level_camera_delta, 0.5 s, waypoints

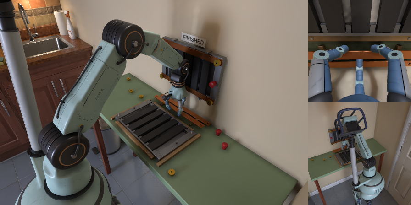R 113 639 807, 2 100 2, -16 -1 99, 49, tips 0 -40 146, 34 19 147, -16 9 147. Base. Camera 677, -1 59 80, 100 2 0

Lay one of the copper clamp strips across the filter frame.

R467482474500500500485t500503500i494500499m509495496 B500500500
